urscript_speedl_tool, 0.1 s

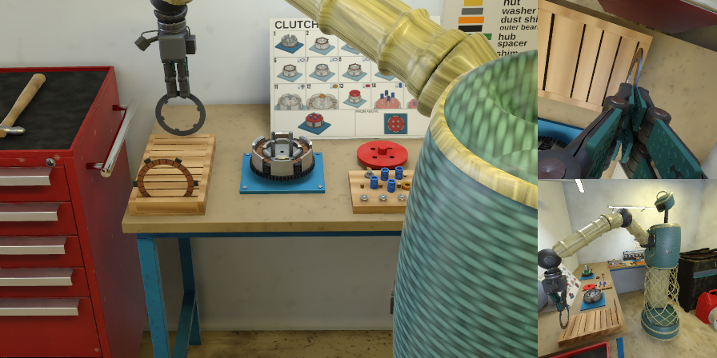R -231 729 1577, 0 100 1, 1 -1 100, 2. Base. Camera 895, -1 53 85, 100 3 0

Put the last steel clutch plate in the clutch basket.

speedl(in_tool([-0.101, -0.041, -0.152, -0.55, 0.21, -0.15]), a=5)
rq_move(255)
set_base([0.000, 0.000, 0.00])
